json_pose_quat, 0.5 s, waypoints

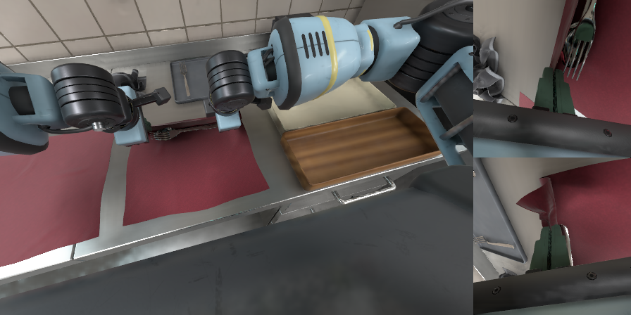R 549 -64 45, 54 2 -84, -84 -1 -54, 2. L 553 137 52, 54 1 -84, -84 -1 -54, 2. Base. Head -14 57. Camera 191 -17 389, 52 -13 -84, -25 -97 0
{"right": {"position": [0.549, -0.064, 0.045], "rotation": [0.204, -0.685, 0.673, -0.191], "gripper": 0.002}, "left": {"position": [0.553, 0.137, 0.052], "rotation": [0.202, -0.682, 0.675, -0.197], "gripper": 0.002}, "base": [0.000, 0.000, 0.000], "head": [-0.248, 0.999]}

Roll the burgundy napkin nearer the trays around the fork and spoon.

{"right": {"position": [0.531, -0.064, 0.032], "rotation": [0.251, -0.670, 0.657, -0.239]}, "left": {"position": [0.535, 0.137, 0.041], "rotation": [0.251, -0.665, 0.659, -0.245]}}
